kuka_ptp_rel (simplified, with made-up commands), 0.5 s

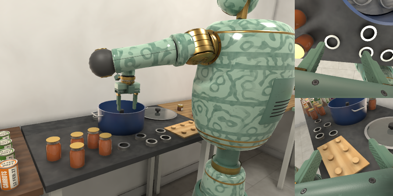R joints -29 59 7 114 147 -58 104, 325 -264 190, 34 89 -29, 93 -36 0, 90. L joints 64 67 -73 121 108 -105 79, 371 305 180, 0 0 -100, -12 -99 0, 70. Torso joints 438. Base. Camera -463 811 479, 78 -58 -25, -59 -81 6

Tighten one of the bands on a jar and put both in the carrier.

R: PTP_REL {A1 -0.12, A2 0.03, A3 0.12, A4 0.11, A5 -0.01, A6 0.05, A7 0.01}
L: PTP_REL {A1 -9.02, A2 -15.79, A3 -6.17, A4 -7.69, A5 -17.96, A6 7.00, A7 13.52}
